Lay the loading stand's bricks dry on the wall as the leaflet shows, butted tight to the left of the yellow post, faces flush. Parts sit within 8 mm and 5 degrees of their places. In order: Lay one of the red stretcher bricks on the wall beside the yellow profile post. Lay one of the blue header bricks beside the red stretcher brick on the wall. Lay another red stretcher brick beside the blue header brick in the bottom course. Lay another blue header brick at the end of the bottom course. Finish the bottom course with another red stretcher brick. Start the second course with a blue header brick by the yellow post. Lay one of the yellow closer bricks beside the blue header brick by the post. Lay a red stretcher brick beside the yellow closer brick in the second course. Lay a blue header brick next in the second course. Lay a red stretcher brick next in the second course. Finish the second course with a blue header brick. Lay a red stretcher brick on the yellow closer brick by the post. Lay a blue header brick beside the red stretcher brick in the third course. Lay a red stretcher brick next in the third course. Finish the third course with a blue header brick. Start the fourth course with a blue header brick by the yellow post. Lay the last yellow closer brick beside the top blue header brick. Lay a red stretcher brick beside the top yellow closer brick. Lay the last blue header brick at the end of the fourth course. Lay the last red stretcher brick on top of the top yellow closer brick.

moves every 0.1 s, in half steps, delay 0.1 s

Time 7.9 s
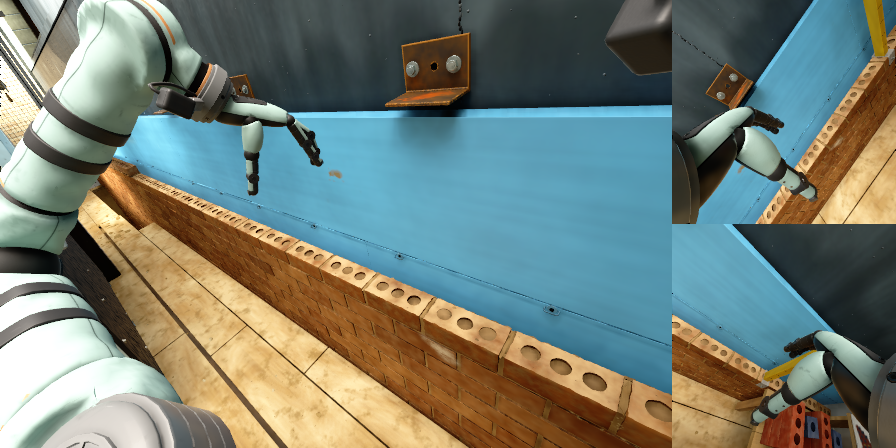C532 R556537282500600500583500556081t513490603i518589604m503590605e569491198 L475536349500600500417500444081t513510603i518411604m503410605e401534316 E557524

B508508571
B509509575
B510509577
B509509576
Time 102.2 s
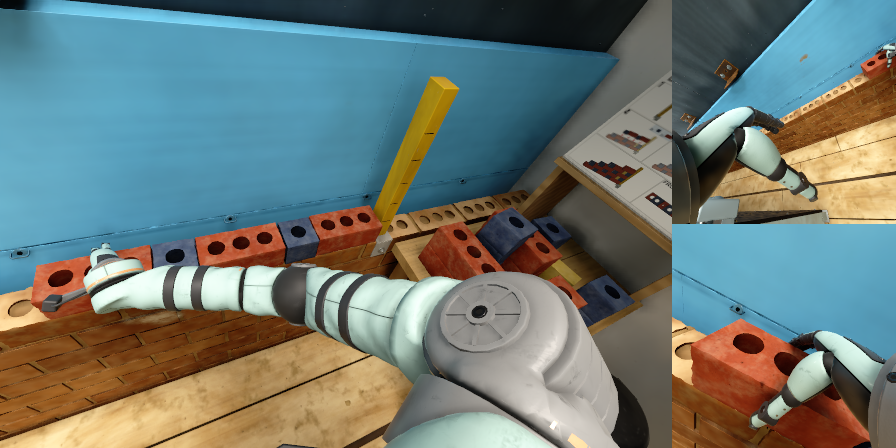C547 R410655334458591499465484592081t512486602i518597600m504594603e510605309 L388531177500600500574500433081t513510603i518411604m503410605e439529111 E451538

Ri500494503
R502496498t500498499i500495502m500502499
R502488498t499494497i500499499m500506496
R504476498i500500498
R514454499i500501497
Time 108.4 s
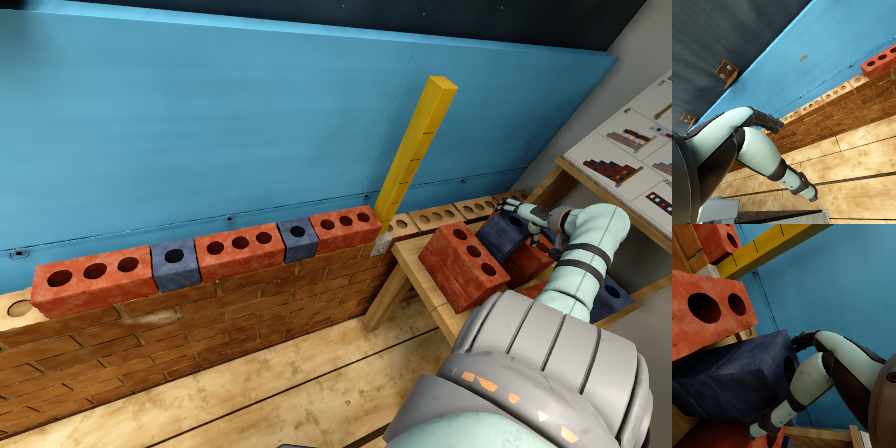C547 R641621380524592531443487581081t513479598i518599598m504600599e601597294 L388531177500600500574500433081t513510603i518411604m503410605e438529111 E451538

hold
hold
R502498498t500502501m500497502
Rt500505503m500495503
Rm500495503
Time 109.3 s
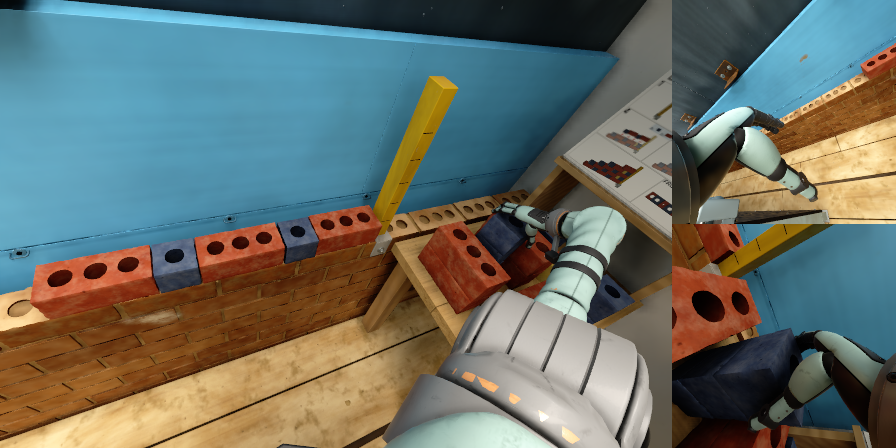C547 R641622380524592532443487581081t513484600i518600597m504592604e601598294 L388531177500600500574500433081t513510603i518411604m503410605e438529111 E451538

Rt500498499m500499500
Rt500508503i500494503m500496501
Rt500522505i500486505m500491501
Rt501536504i499477506m500486501
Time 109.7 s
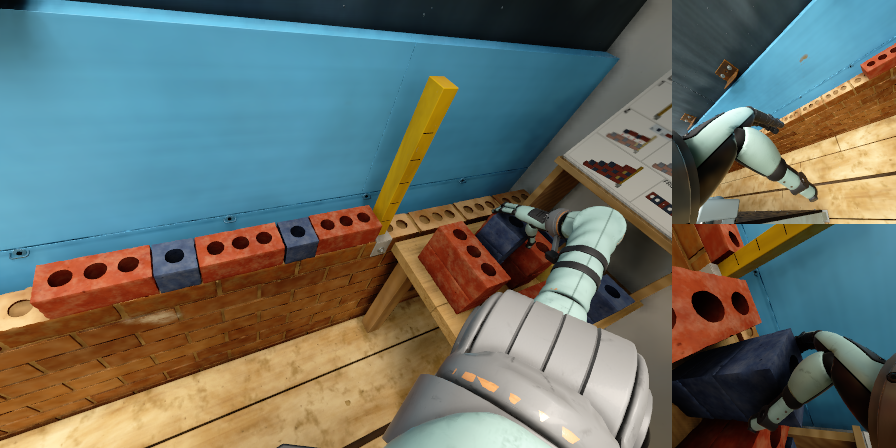C547 R641622380524592532443487581081t513487601i518599598m504591605e601598294 L388531177500600500574500433081t513510603i518411604m503410605e438529111 E451538

Rt501533502i500477506m500485501
Rt501530500i500478505m500483501
hold
R502502498m500483501
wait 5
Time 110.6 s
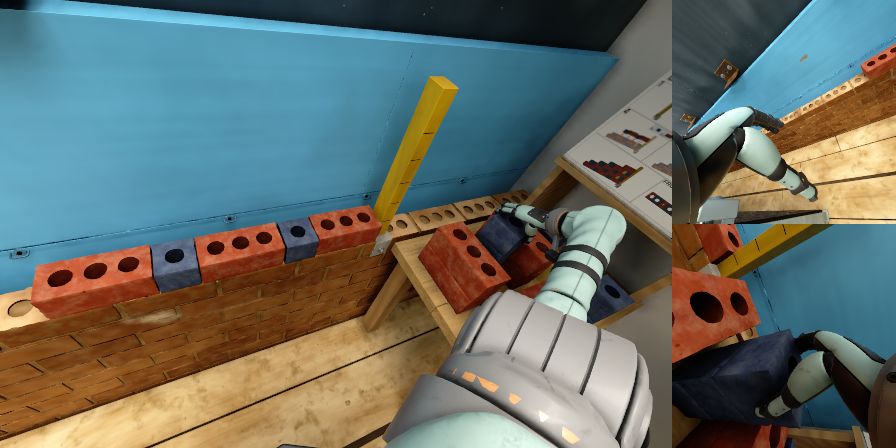C547 R641622380524592532443487581081t513495604i517592600m504588605e601598295 L388531177500600500574500433081t513510603i518411604m503410605e439529111 E451538

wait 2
R504496496500500498500
R502486496
R488468497e498504498
R470448500
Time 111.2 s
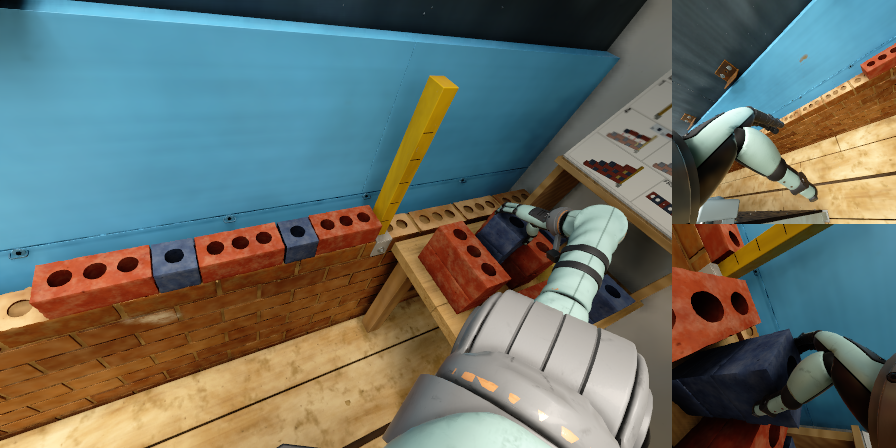C547 R641621379524592531443488581081t514496604i517592600m504589605e601598294 L388531177500600500574500433081t513510603i518411604m503410605e438528111 E451538

R444444501500502500500t498530500i501481505m499483501
R418448500
R404464499502502500500
R398484499e463542486
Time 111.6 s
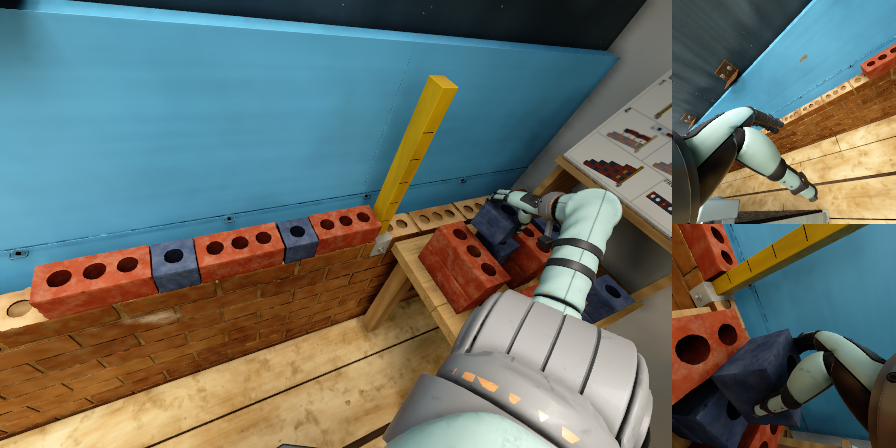C547 R627612379526592530444489582081t514496604i518593600m504589606e599601291 L388531177500600500574500433081t513510603i518411604m503410605e438529111 E451538

R396496497502502502500e455544488
R396500493500504502500e455540486
R395502489500504502500
R395504487502504502500
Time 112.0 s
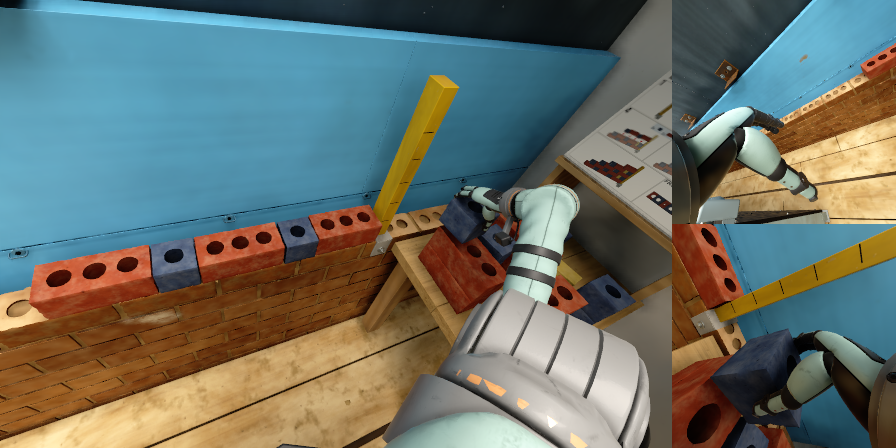C547 R605613377527592529447489584081t514496604i518593600m504589606e590610287 L388531177500600500574500433081t513510603i518411604m503410605e438528110 E451538

R395508487502506502500t498530499
R395510487500506502500e437536491
R395512489500504502500e430534494
R397514491500504502500e430528494
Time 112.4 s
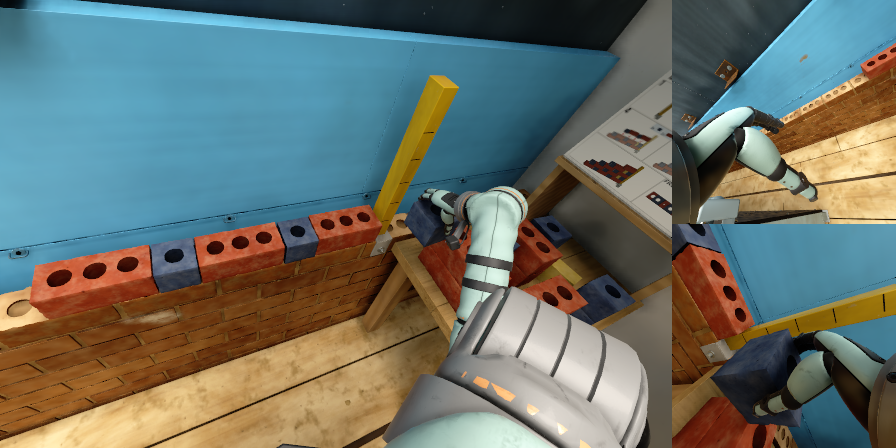C547 R582617374528592528451488586081t514496604i518593600m504589606e579618283 L388531177500600500574500433081t513510603i518411604m503410605e438528111 E451538

R400516497500504502500e430524496
R402516507500504500500e448516499
R413518522500504500500e471508512
R430518540
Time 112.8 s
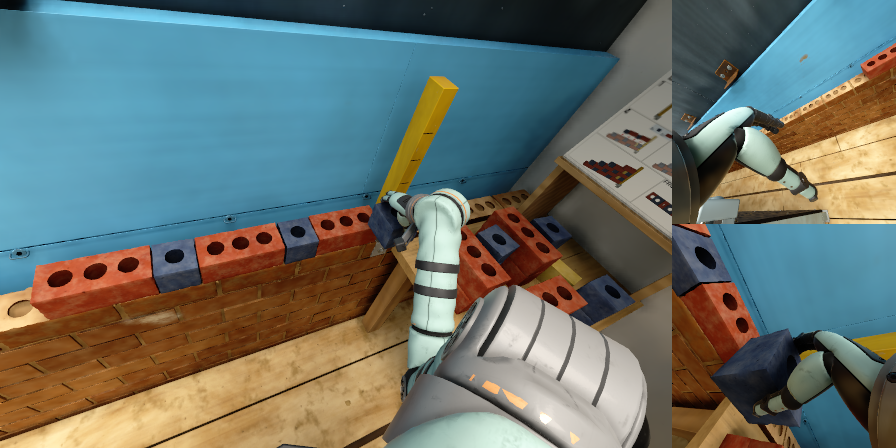C547 R560623374529592527454489588081t513496604i518593600m505589606e564624282 L388531177500600500574500433081t513510603i518411604m503410605e439529111 E451538

R447518561502502502500
R464518576
R484518571
R497518556
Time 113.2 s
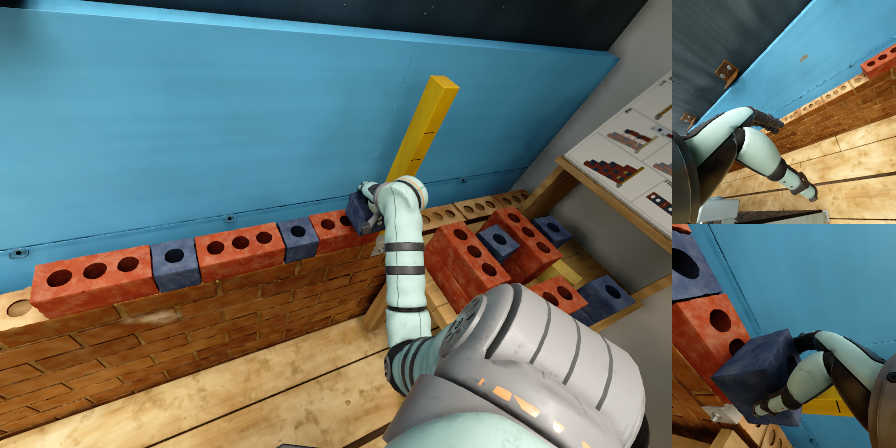C547 R549629388529592527456488589081t513496604i518593600m505589606e559623290 L388531177500600500574500433081t513510603i518411604m503410605e439528110 E451538

R506514534
R507508514
hold
R502492500
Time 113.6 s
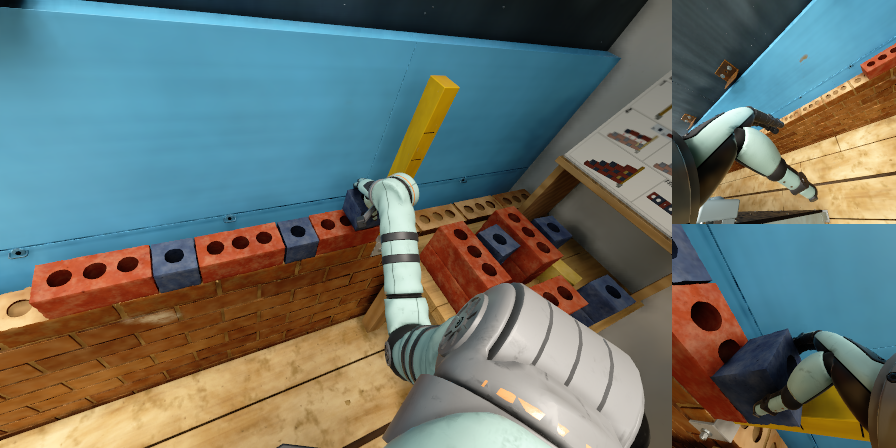C547 R550634394529592527455488589081t513496604i518593600m505589606e559621295 L388531177500600500574500433081t513510603i518411604m503410605e439529110 E451538

R502490498500500500500
hold
Rt498529499m499481500
hold
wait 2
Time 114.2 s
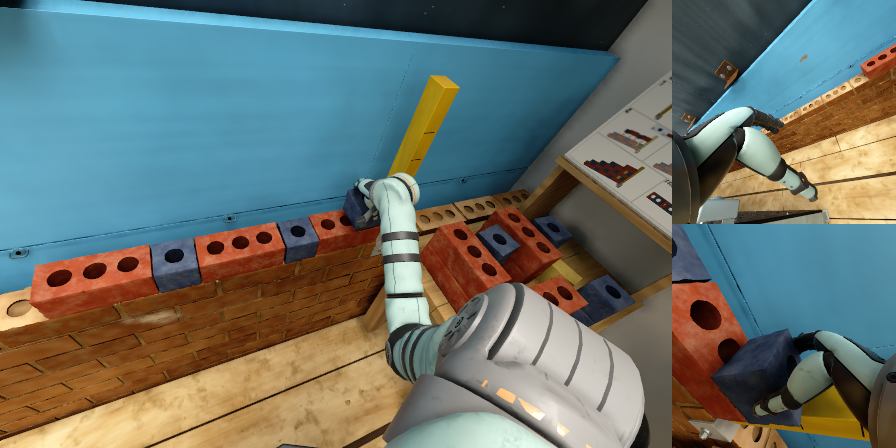C547 R550634395529592527455488589081t513496604i518593600m505589606e559621295 L388531177500600500574500433081t513510603i518411604m503410605e439528110 E451538

R500488496
hold
hold
hold
R506496504502502504500
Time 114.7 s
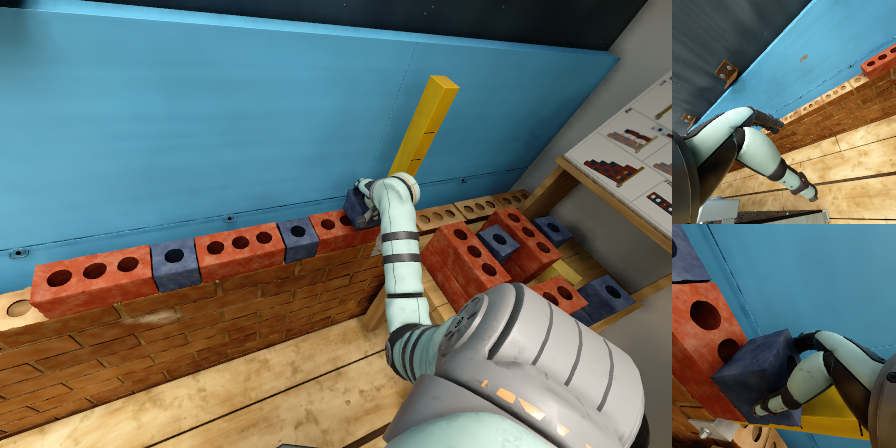C547 R550634395529592527455488589081t513496604i518593600m505589606e559621295 L388531177500600500574500433081t513510603i518411604m503410605e439528110 E451538

R512502507502502506500
R510504503502500504500
R506502500
R502498498
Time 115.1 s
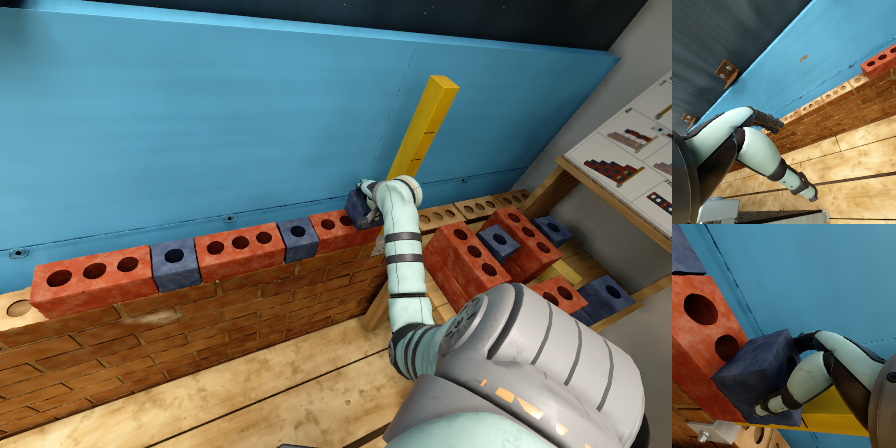C547 R552636396526593527456486589081t513496604i518593600m505589606e560621296 L388531177500600500574500433081t513510603i518411604m503410605e439528110 E451538

R500500498t498521501i500485504m499485501
Rt499507501i500495502m500495501
Rt501500500i500501500m500501500
R502496498t501500500i500502499m500502499
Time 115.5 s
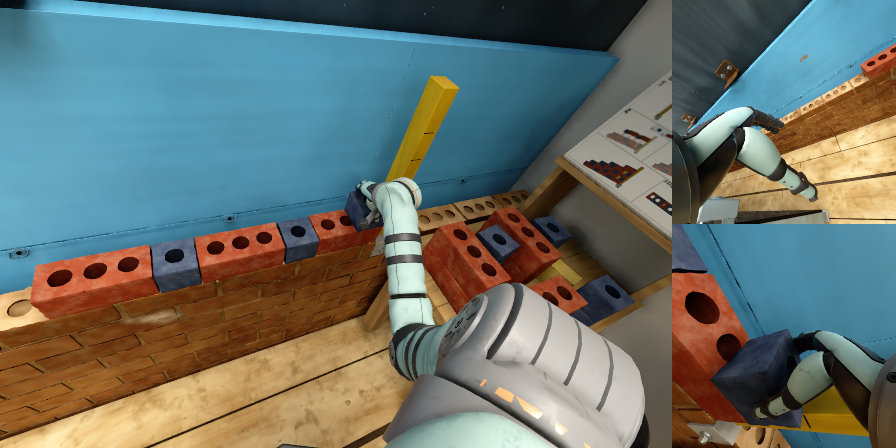C547 R552637397526592528456486589081t512494604i518593600m505589606e561621296 L388531177500600500574500433081t513510603i518411604m503410605e439529111 E451538

Rt501501501i500502499m500502499
Rt500498500i500502498m500502498
Rt500497500i500503498m500504498
Ri500503498m500503498
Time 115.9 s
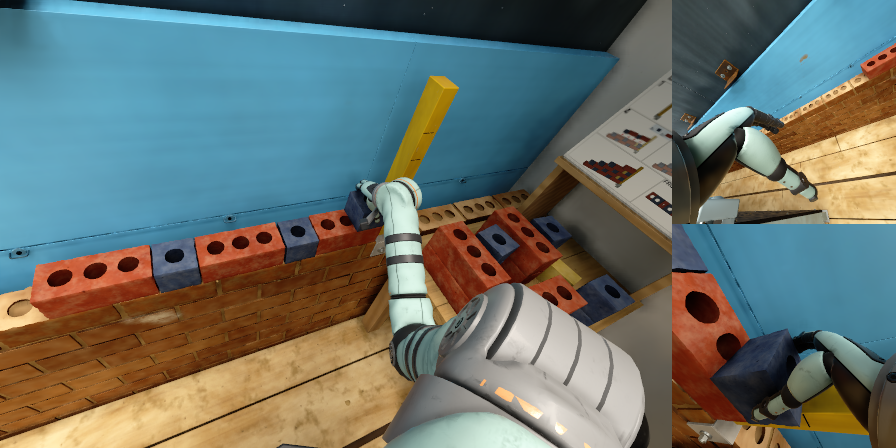C547 R552637397526592528456486589081t513492604i518597598m505592604e561621296 L388531177500600500574500433081t513510603i518411604m503410605e439529111 E451538

Rt501500500i500501500m500501500
Ri500498501
Rt501502500i500496502m500499500
Rt501503501i500495503
Rt501505501i500495503
Rt501502501i500505498m499499500
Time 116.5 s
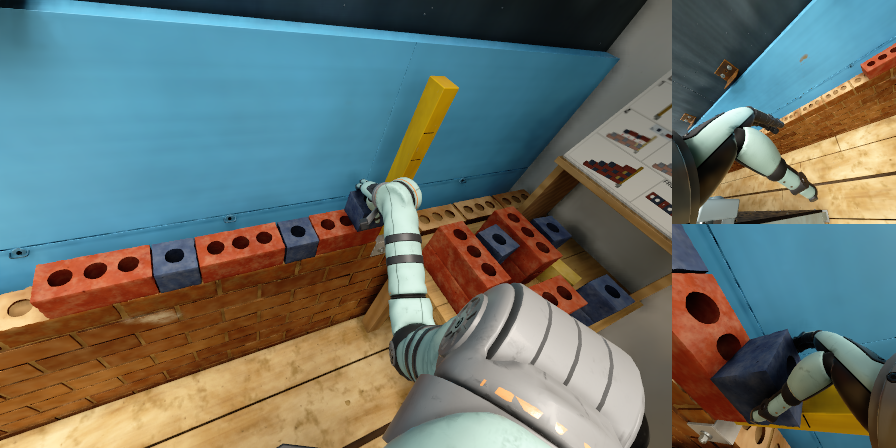C547 R552636397526592528456486589081t513491603i518595600m505594603e561621296 L388531177500600500574500433081t513510603i518411604m503410605e439529111 E451538

Rt500501500i500503498m499498501
Rt499502500i500500499m499497501
Rt499493497i500497503m499501499
R502500500t499491496i500496503
R502500502i500497503m500503499
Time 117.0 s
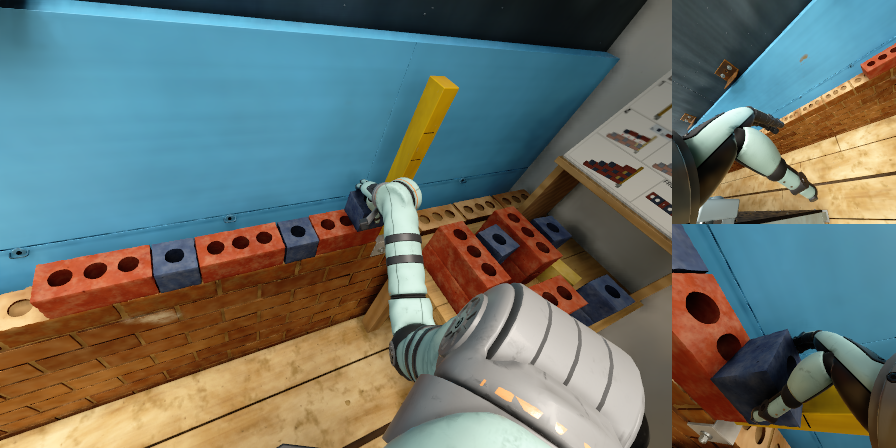C547 R552637397526592528456486589081t513489602i518597599m503592603e561621296 L388531177500600500574500433081t513510603i518411604m503410605e439529111 E451538

R502500500t500497499i500496502m500501500
Rt500500501i500495502
Ri500495502
Ri500495502
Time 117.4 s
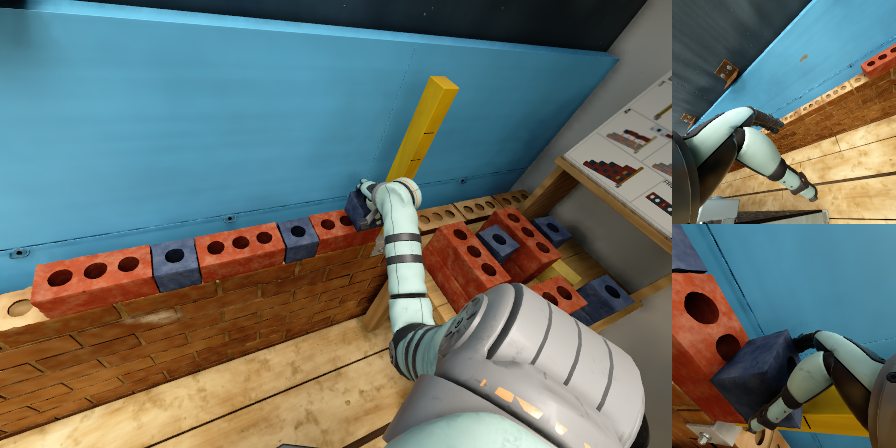C547 R552637397526592528456485589081t512484601i518596600m503594603e561621296 L388531177500600500574500433081t513510603i518411604m503410605e439529111 E451538

R502494498t500496497i500501499m500506496
R504486496t502495496i500502498
R507472488t499496497
R513458475t500498498i500503498
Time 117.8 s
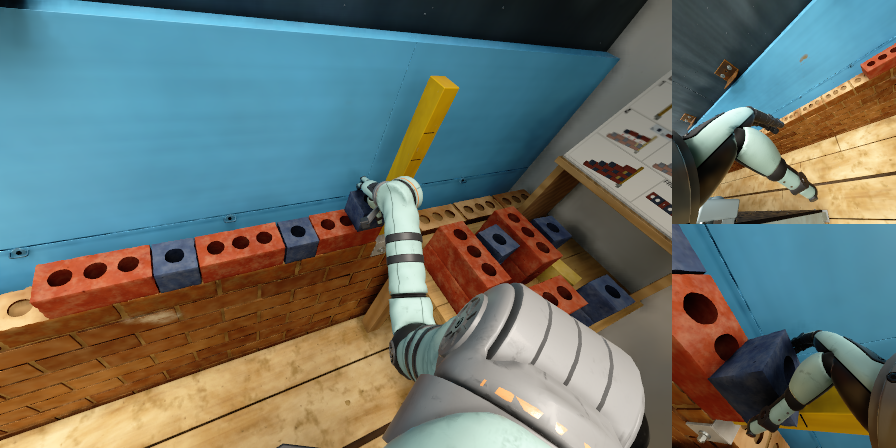C547 R552635396526592528456486589081t513480598i518597599m503599600e561620296 L388531177500600500574500433081t513510603i518411604m503410605e439529111 E451538

R524458455i500502499
R534468430498500504500e516510455
R544478416496502506500e521512439
R550490411496502506500e528508428
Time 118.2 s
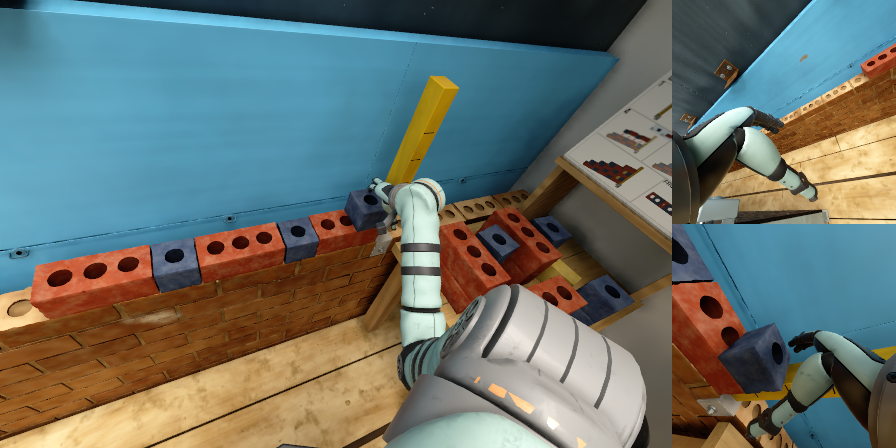C547 R558627385524593527457485589081t513479597i518599598m503600599e564622290 L388531177500600500574500433081t513510603i518411604m503410605e439529111 E451538

R553500409494500508500e538502420
R555506409495500510500e569486408
R560512411495500512500e597466397
R562516413495500512500e603446393
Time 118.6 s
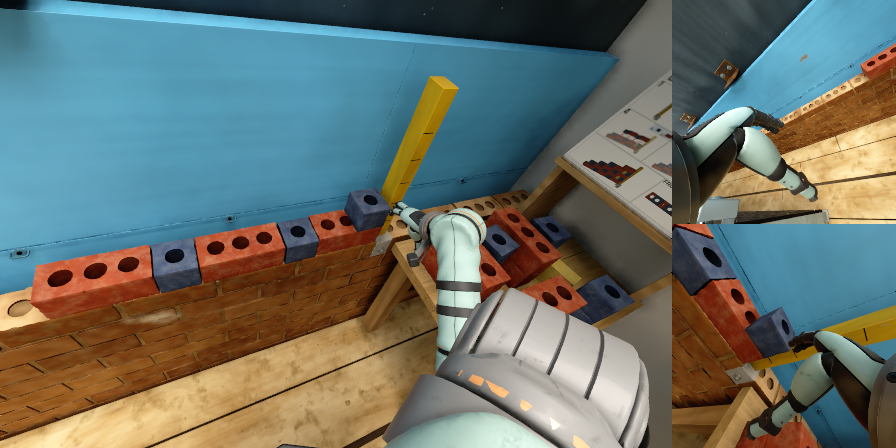C547 R570628365519595524458485589081t513479597i518599598m503600599e575622272 L388531177500600500574500433081t513510603i518411604m503410605e439528111 E451538

R562518415495500512500e597428393
R562520417493498514500e585414398
R566522419493498514500e575404406
R568524420495500514500e562400415
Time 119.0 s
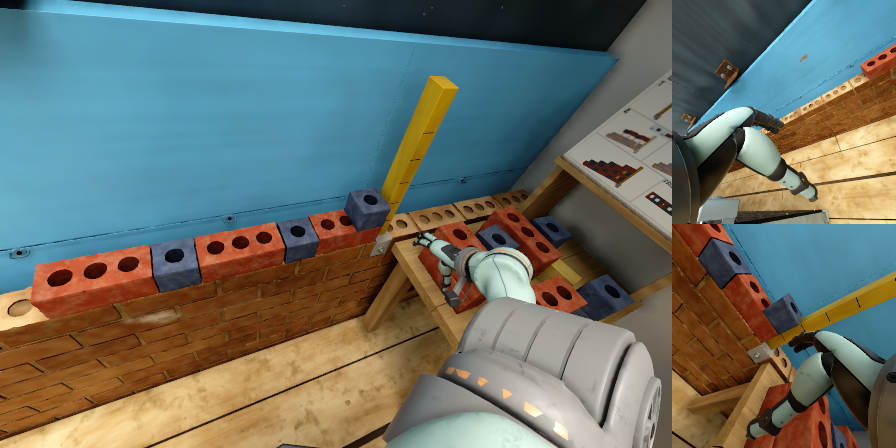C547 R584633348510597520458486590081t513479597i518599598m503600599e596607250 L388531177500600500574500433081t513510603i518411604m503410605e438529111 E451538

R570526422495500514500e538414426
R572524426495500512500e513440441
R577524430495500510500e502458452
R579522432495500510500e498472468
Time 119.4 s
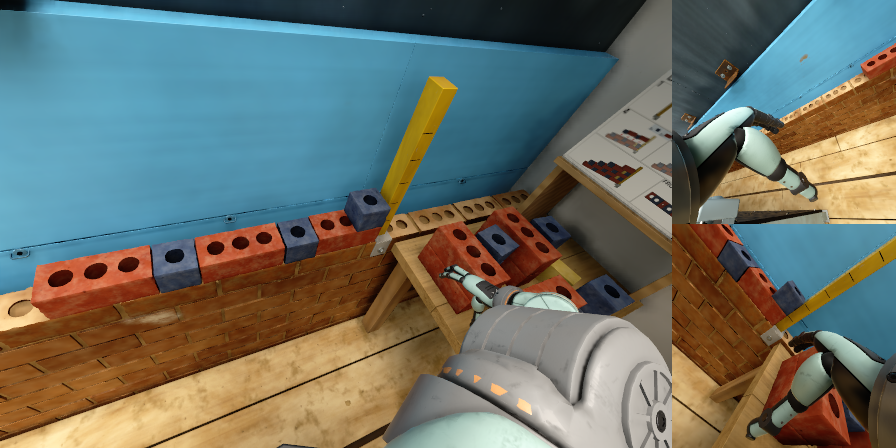C547 R599639332501599516460486590081t513479597i518599598m503600599e605590234 L388531177500600500574500433081t513510603i518411604m503410605e438529111 E451538

R581520438494500508500
R583514444496500508500
R580510452
R570508464498500502500
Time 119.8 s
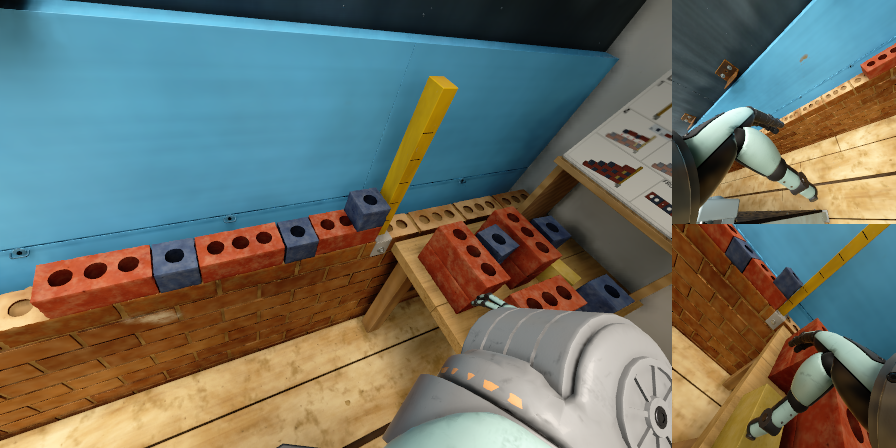C547 R618642319495599513460486591081t513479597i518599598m503600599e605585229 L388531177500600500574500433081t513510603i518411604m503410605e438529111 E451538

R551508479
R532510490
R516508495
hold
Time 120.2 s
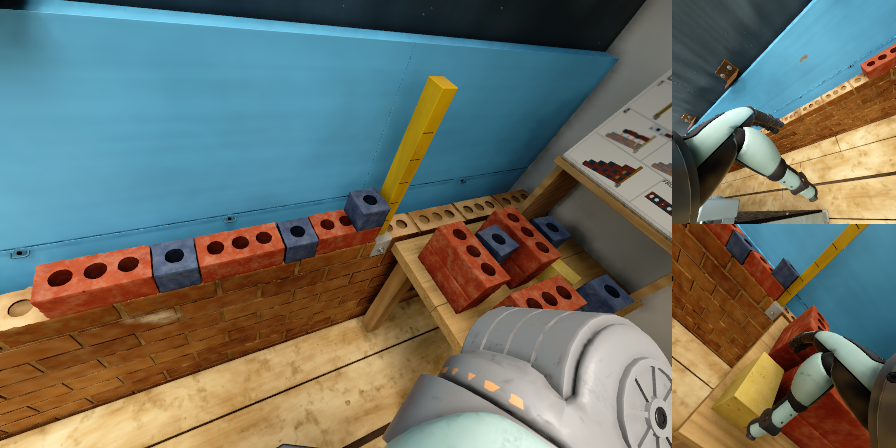C547 R628645315494599512460486591081t513479597i518599598m503600599e606584230 L388531177500600500574500433081t513510603i518411604m503410605e438529111 E451538

hold
hold
R500506500
R500516502
R500530502
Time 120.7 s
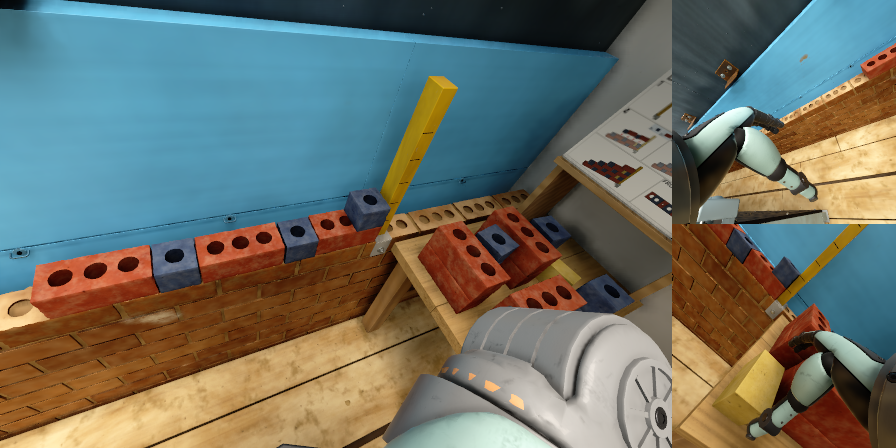C547 R628646315494599512460487591081t513479597i518599598m503600599e606585231 L388531177500600500574500433081t513510603i518411604m503410605e438529111 E451538

R500540502500498498500
R500540500
R500536500500500500500
R500526500
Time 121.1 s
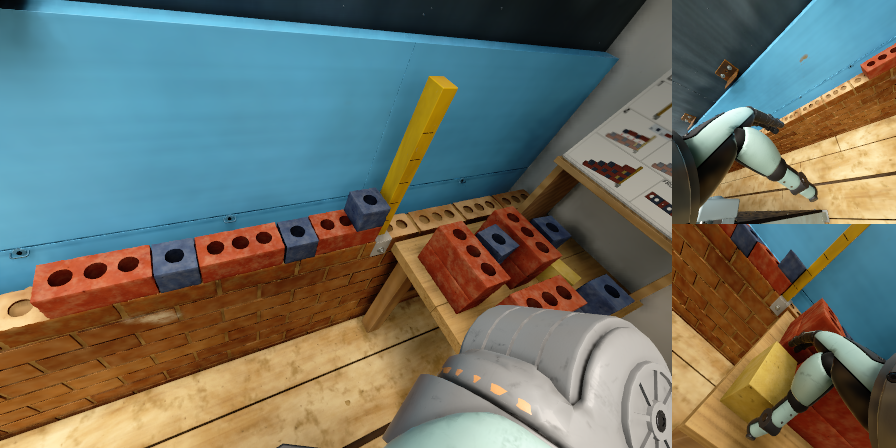C547 R628654315495599512460487590081t513479597i518599598m503600599e604590233 L388531177500600500574500433081t513510603i518411604m503410605e438529111 E451538

R500514500
hold
hold
Rt500501501i500498501m500498501
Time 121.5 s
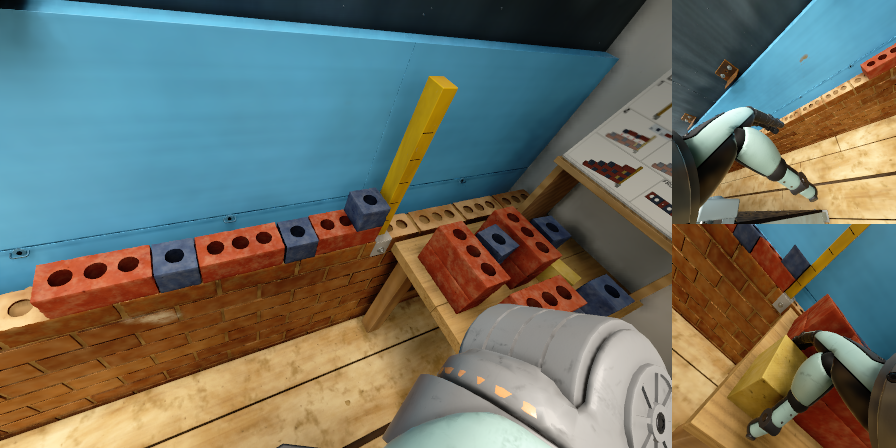C547 R628658315495599512460487591081t513479597i518599598m503600599e604592235 L388531177500600500574500433081t513510603i518411604m503410605e438529111 E451538

Rt500504503i500496503m500496503
Rm500496503
Rt500504502i500502499m500496503
Rm500495503
Rm500495503
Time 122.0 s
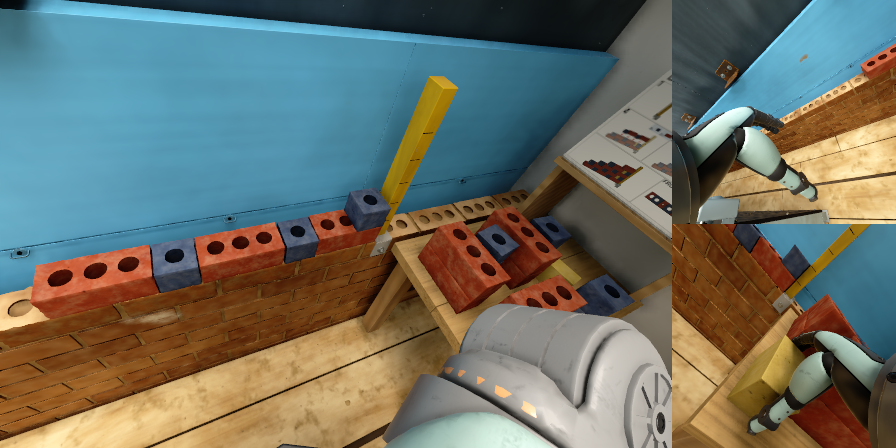C547 R628658315495599512460487591081t513483600i518599599m503596602e604592235 L388531177500600500574500433081t513510603i518411604m503410605e438529111 E451538

Rt500497498m500495502
Rt500496498m500498501
Rt500506502i500493503m500496500
Rt500521506i500485506m500491501
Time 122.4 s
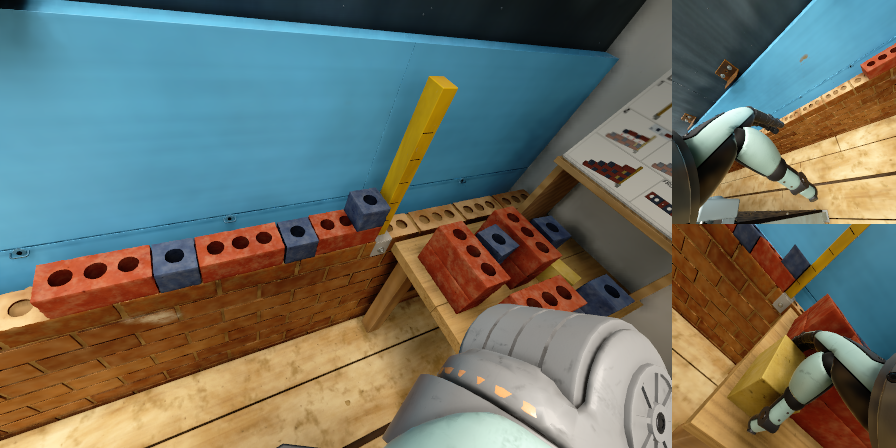C547 R628658315495599512460487591081t513482599i518600598m503592604e604592235 L388531177500600500574500433081t513510603i518411604m503410605e438529111 E451538

Rt501535505i499477506m500486501
Rt501534502i499477505m500486501
Rt501531500i499477504m500484501
R502502498
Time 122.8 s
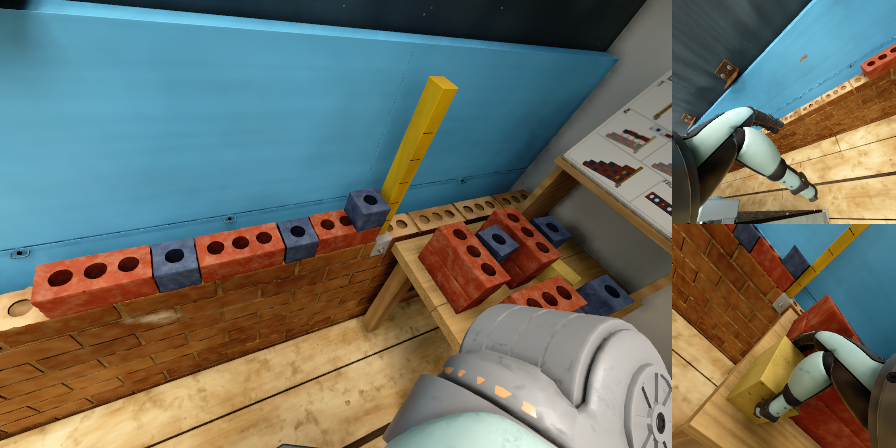C547 R628658316495599512460486591081t512496603i517591601m503589605e604592235 L388531177500600500574500433081t513510603i518411604m503410605e438529111 E451538

hold
hold
hold
R500494496
R494486494
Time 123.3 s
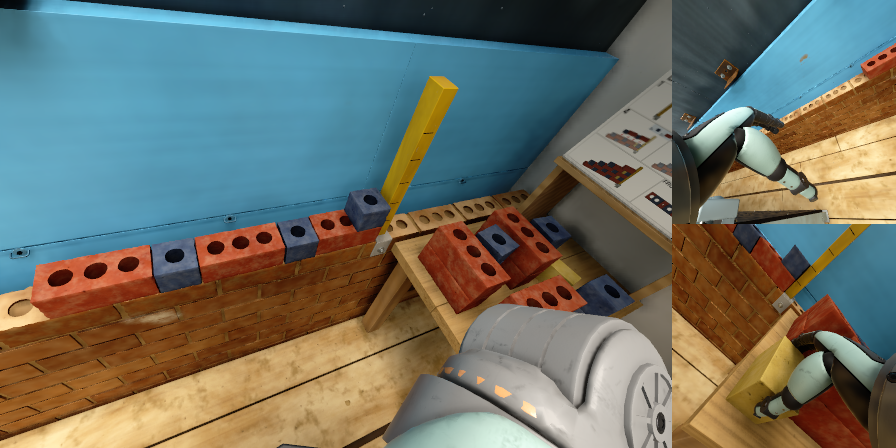C547 R628658316495599512460487591081t512496604i517591601m503589605e604592235 L388531177500600500574500433081t513510603i518411604m503410605e438529111 E451538

R470472502
R444462507
R421468512
R403476515e475504473
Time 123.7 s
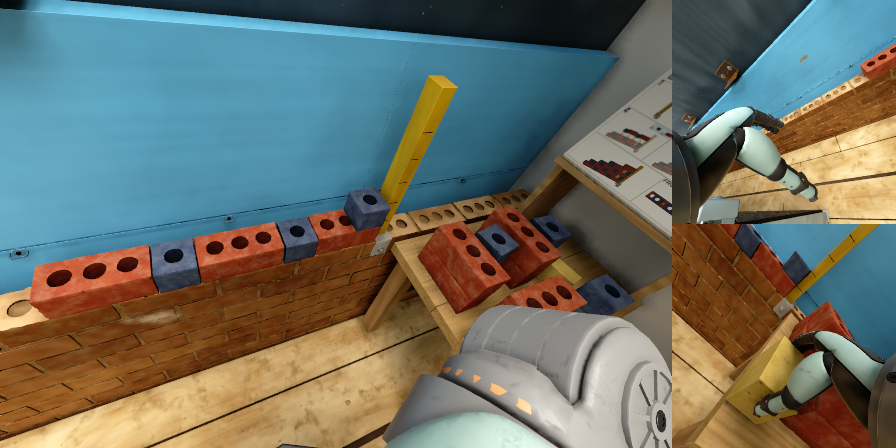C547 R621654315495599512460487591081t513496604i517591601m503589605e602590230 L388531177500600500574500433081t513510603i518411604m503410605e438529111 E451538

R397484521e471514479
R395492525e474520491
R395498529e486516501
R398500533e505506512
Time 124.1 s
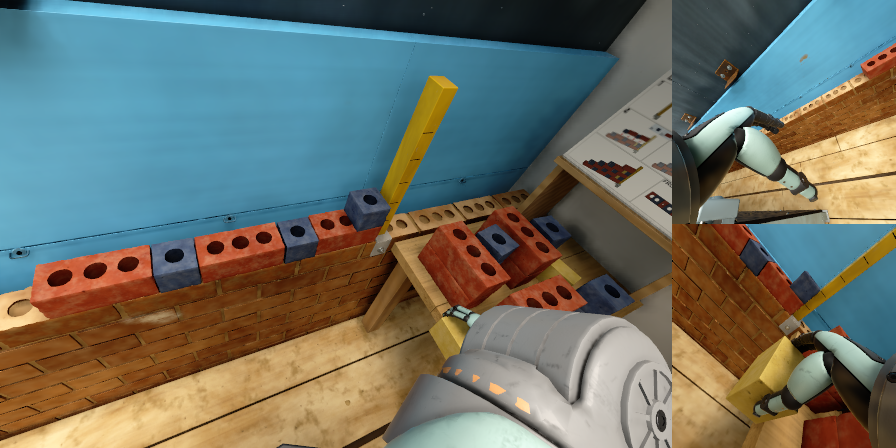C547 R599652319495599512460487591081t513496604i517591601m503589605e597592225 L388531177500600500574500433081t513510603i518411604m503410605e438529111 E451538

R398498539t499530499i500479505m501483501e515508525
R402494545e514518537
R406486551e513526549
R409474557e513530561
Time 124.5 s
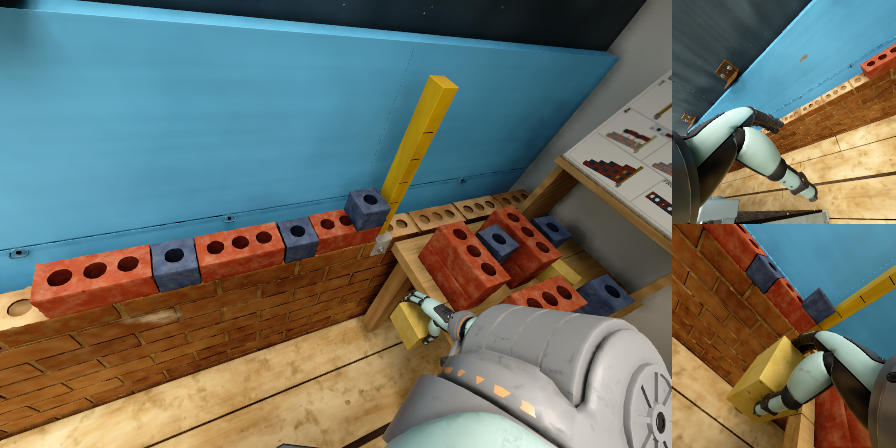C547 R576653326495599512460487591081t513496604i518592601m503590605e598596231 L388531177500600500574500433081t513510603i518411604m503410605e438528111 E451538

R417464560502500502500e518528575
R425454566e514530583
R431448570e499536590
R438444571t499529499i499477504
